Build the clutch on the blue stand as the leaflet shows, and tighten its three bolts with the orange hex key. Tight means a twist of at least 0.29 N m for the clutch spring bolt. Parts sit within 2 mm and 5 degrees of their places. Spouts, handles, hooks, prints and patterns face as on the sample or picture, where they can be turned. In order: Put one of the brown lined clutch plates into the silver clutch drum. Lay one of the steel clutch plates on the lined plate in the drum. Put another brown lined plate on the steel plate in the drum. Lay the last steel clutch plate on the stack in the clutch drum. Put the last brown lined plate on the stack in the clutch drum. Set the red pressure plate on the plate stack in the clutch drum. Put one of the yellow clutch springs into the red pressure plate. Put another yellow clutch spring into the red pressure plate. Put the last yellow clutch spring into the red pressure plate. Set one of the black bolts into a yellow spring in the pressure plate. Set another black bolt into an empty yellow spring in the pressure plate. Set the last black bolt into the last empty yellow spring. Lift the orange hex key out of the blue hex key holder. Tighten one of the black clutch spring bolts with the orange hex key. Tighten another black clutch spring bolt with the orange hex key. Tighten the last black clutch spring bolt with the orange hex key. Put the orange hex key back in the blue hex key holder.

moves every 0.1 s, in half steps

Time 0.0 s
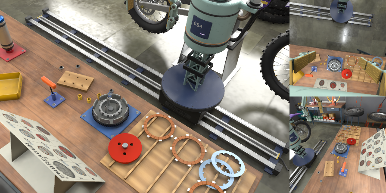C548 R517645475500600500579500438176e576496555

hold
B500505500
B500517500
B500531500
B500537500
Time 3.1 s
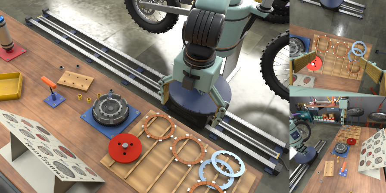C548 R554685392506600498584494446176e584538486

R530554403491498498500
R532552404493496500500
R532552404494496498500
R530552403492496497500
R530558407
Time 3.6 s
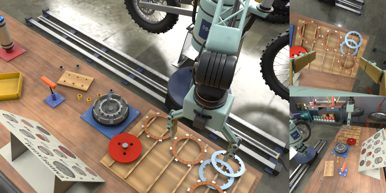C548 R562698367508600497586491449176e587559469

R528562409492498497500
R526570415494498498500
R526578419
R522584427
R518586436
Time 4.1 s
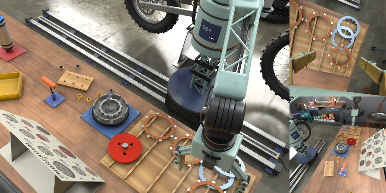C548 R569716346510599497586490450176e589587455

R513572452
R510550467
R504524481
hold
R498498499
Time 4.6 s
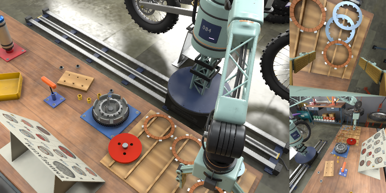C548 R571728339510599495586489450176e590602450

hold
hold
hold
R502510504500500500485
R504522508
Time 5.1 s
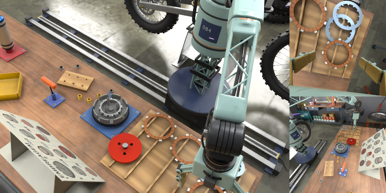C548 R571728339510599494586489451176e590600450

R505530506
R504528501
R501518498
hold
hold
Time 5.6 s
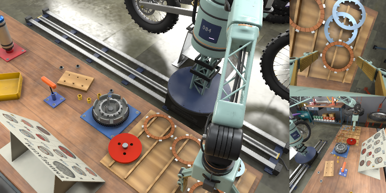C548 R572734340510599494586489451161e590603450

R500498500500500500483
hold
hold
hold
hold
hold
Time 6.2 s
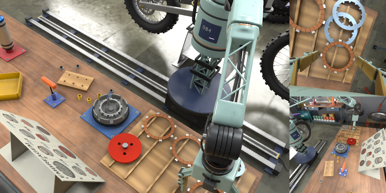C548 R572733340510599494586489451157e590603450

hold
hold
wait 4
R499480502
R494462505
R474444525
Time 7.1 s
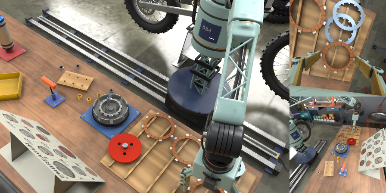C548 R571729340510599494586489451145e590600450

R453450550502502501500
R433462570
R424476578503504502500
R419488582
R422486581503504502500
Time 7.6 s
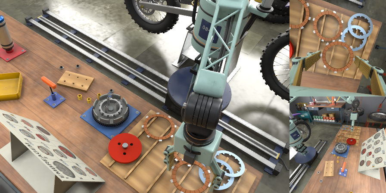C548 R555721357508599494585490448145e581580460

R420486580503504502500
R421486578505504504500
R423488580
R422486581506502502500
R420488580506504502500
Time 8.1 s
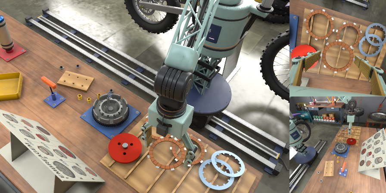C548 R535718377506600494584492446145e570567471

R421488578505504504500
R421488578505504504500
R420486580505504504500
R421488578505504504500
R422488581505502504500
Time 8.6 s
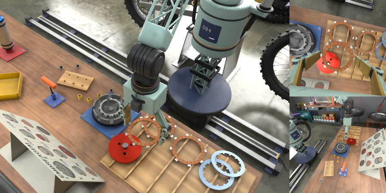C548 R515715398504600496582494443145e559559482

R422486581505504504500
R421488578505504504500
R421488578505504504500
R421488578505504504500
R421492578505504504500
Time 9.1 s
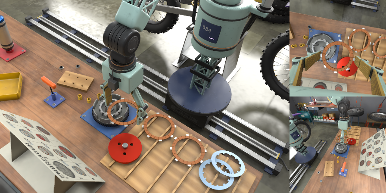C548 R494712418502600498580497440145e548553494

R425498576
R440506560505502504500
R459510542
R481508518502502504500
hold
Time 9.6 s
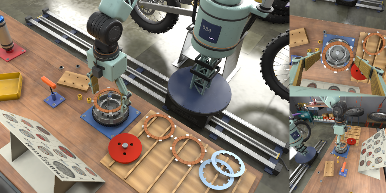C548 R481713432501600499579499439145e540552501

hold
hold
R503514500
R503528500
R502542501
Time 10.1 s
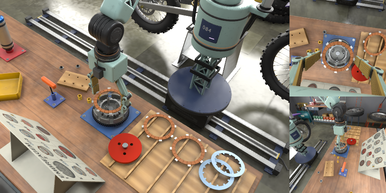C548 R481715432500600500579500438145e540553500

R503542502
R503536502
R500528500500502500500
R500524500
R500524500500500500500
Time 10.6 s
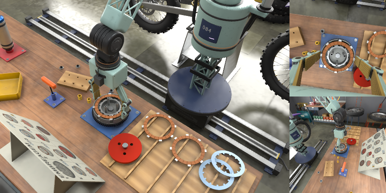C548 R481724432500600500578500438145e538558497

R500524500
R500524500
R500512500
hold
hold
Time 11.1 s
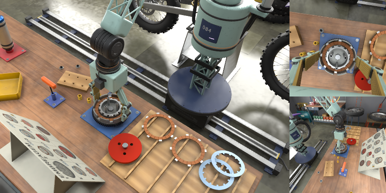C548 R481728432500600500579500438145e537561496

hold
R501502498500500500515
hold
hold
hold
hold
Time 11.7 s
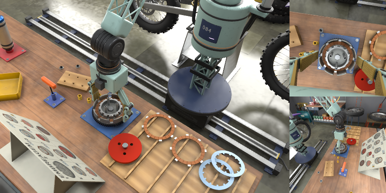C548 R482728432500600500579500438160e537561496

hold
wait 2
R500482500
R500460500
R507428498
R518414493500498500486
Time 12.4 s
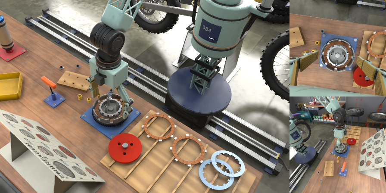C548 R482721432499600500579500438160e539556498

R548434479499490502500
R578470463498480503500
R599502452498476503500
R603510452498476503500
R600510453498476503500
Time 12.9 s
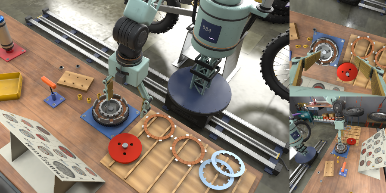C548 R501713423496600497587502451146e553547495

R599512454498476503500
R599510454496478502500
R600510453496478502500
R600510453496476502500
R600512453496476502500
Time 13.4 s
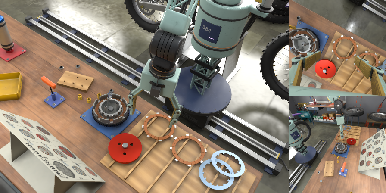C548 R527715411493600493595505470146e569544487

R601510456496478502500
R599510454493478502500
R599510454496476502500
R599510454496476502500
R599512452496478502500
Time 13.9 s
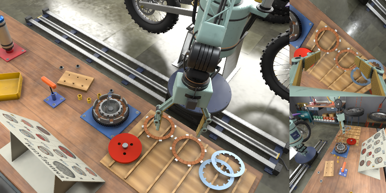C548 R552718399491599489599508491146e585544480

R600512453493478502500
R599510454493476502500
R600512453496476502500
R599510454496478502500
R600514453496478502500
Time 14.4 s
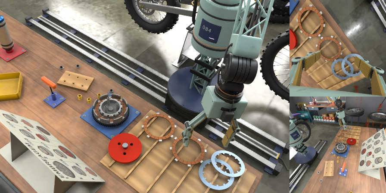C548 R578721387490598484599512510146e602547474

R598516456493476502500
R592522457493476502500
R572524467496480502500
R548522479497486500500
R523514490497492498500
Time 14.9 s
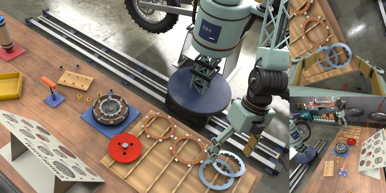C548 R598726377490597480595515528146e615552468

R507504498497496498500
hold
hold
R498510496500494500500
R495522494501490498500
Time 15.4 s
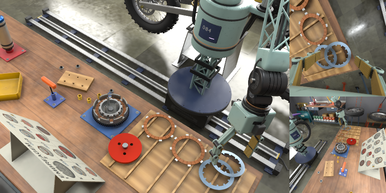C548 R599727377491597478594515530146e615552468

R496534492501492498500
R495532494
R500520497498498499500
hold
hold
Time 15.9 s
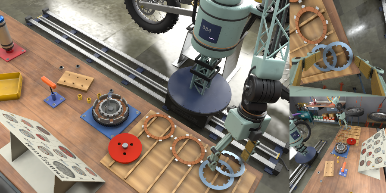C548 R599733376493597478593514534146e613557465

R500500500500500500477
hold
hold
hold
hold
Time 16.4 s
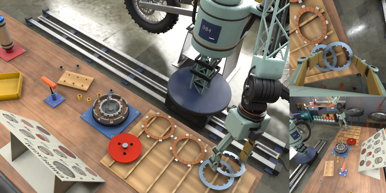C548 R599733376493597478593514534126e613557465

hold
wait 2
R500480500
R493462502
R465446516500502500500
R436448532504504498500
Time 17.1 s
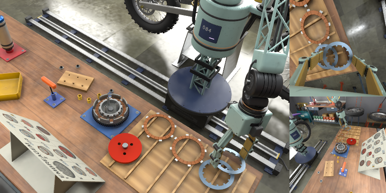C548 R596727377493597478593514534125e612552468

R413462542505506496500
R404476545507506498500
R398490549507504498500
R397488548507504498500
R397486550506506499500
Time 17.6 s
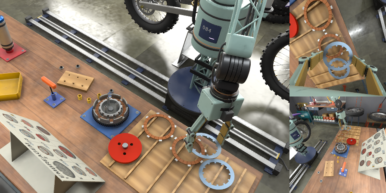C548 R572720389495598483595510531125e596546476

R398488549506506499500
R398490549507506500500
R396488549507506500500
R398490549507506500500
R398488549506506499500
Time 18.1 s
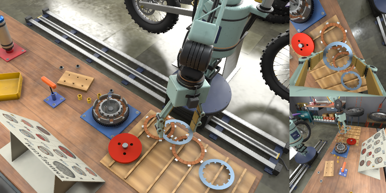C548 R546717401496599487596507526125e579544483

R398488549506506499500
R400488550508506499500
R398488549507506500500
R397488548507506500500
R397488550506506499500
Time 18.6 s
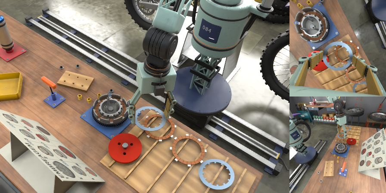C548 R520714414498600492598504522125e563545491

R398488549506506499500
R400490550506506499500
R400490547507506500500
R398494549507506500500
R404502545507506500500
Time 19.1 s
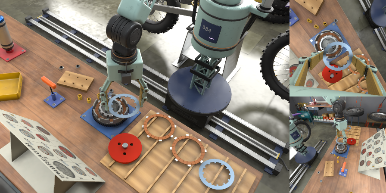C548 R493712427500600497599500517125e547548498

R424508538
R449514524503504502500
R476510512
hold
R500500500
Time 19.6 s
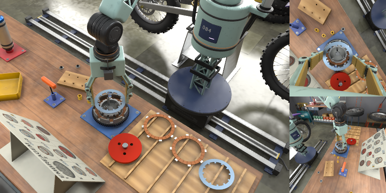C548 R481714433501600500599499514125e540553500

hold
R501502498
R500514500
R500530500
R498538499
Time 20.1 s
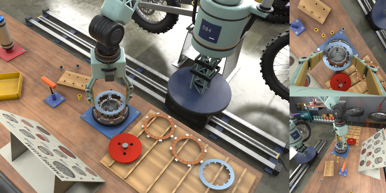C548 R481717432500600500599500514125e540554499

R500532500
R500516500
hold
hold
hold
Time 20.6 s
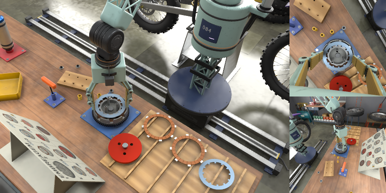C548 R482721432500600500599500514125e539557498

hold
R500500500500498500518
hold
hold
hold
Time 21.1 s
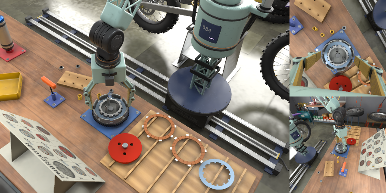C548 R482721432500600500599500515144e539557498

hold
hold
hold
hold
R500478500
R504458498500500500517
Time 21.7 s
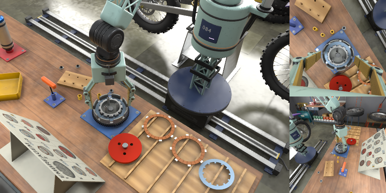C548 R481719432500600500599500515144e539556499

R523442492500492500500
R546452485501482498500
R575482476501472498500
R594512468500464500500
R604534465502460501500
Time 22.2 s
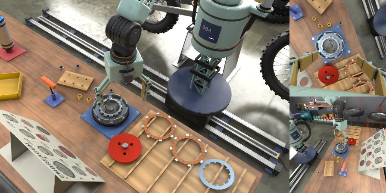C548 R498713427499600499593501536161e549548497

R606534465503458500500
R605532466501460498500
R601532466500460497500
R600534467500462497500
R593538470500466497500
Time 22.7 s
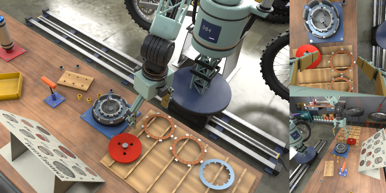C548 R524722418499600500575501567161e562549487

R575538476500476497500
R550530483500486497500
R524516491
hold
hold
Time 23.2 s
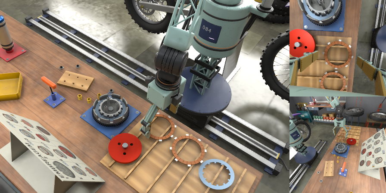C548 R533727415499600501568500573161e568552482

hold
hold
hold
R500514500
R502528501
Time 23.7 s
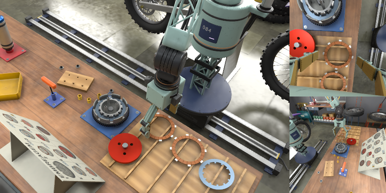C548 R533729415500600500568500573161e568552482

R502536501
R502530501
R500518500
hold
hold
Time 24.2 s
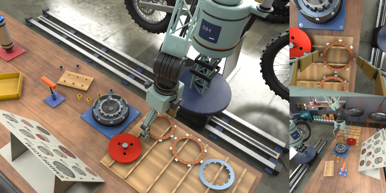C548 R534734415500600500568500573161e566556480

R500500500499500502483
hold
R500500500500500500500
hold
hold
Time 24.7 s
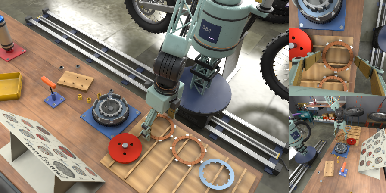C548 R533734415500600500568500573145e567556480

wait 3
R502480501
R498458503
R482428507
R460420513500498500500
R432434521501496498500
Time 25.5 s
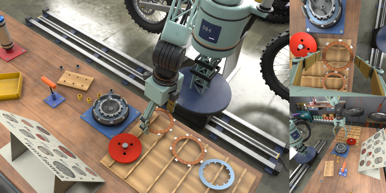C548 R530722417499600500568501573145e567548485

R407456530501496498500
R392474534501496498500
R392474537500494500500
R392474534
R392478534502496501500
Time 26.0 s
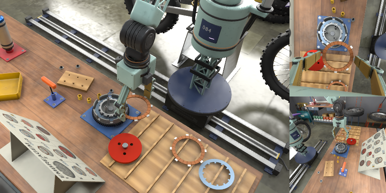C548 R504713425501600500564500576145e553547495

R395488534502494501500
R400504533500494503500
R422520527
R450526517
R478518506
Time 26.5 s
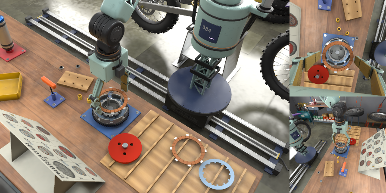C548 R482714432502600500562499579145e540553500

R493506502
hold
hold
R501516498
R501530498
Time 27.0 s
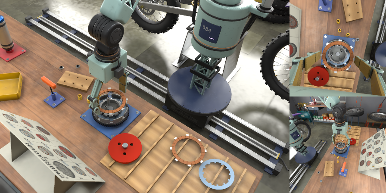C548 R482715433500600500562500579145e540553500

R501540498
R500536500
R500530500
R500528500
R500526500
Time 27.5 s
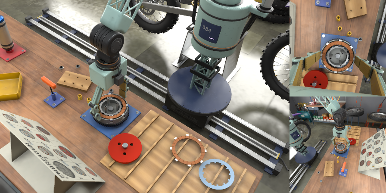C548 R482724432500600500562500579145e538559497

R500522500
R500514500
hold
hold
R500502500500500500515
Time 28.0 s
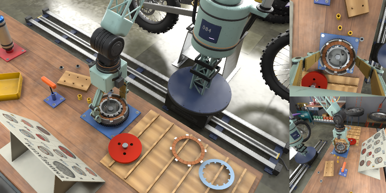C548 R482727432500600500562500579145e537560496

hold
hold
hold
hold
hold
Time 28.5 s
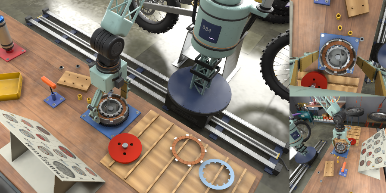C548 R482728432500600500562500579160e537561496

R500478500
R504456495500500500486
R527440480498504499500
R555448464500508497500
R580470447500510497500
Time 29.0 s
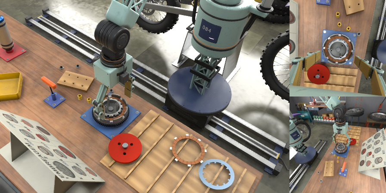C548 R489716427501600499565501576146e542554497

R593492440501510496500
R598510436501512496500
R599512434499514494500
R601508436498514496500
R599510434496512495500
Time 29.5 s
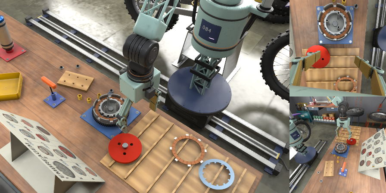C548 R514718411503600499573499568146e556554487

R599510434496512495500
R598510436498512493500
R598508436498512493500
R598508433496512495500
R598508433496512495500
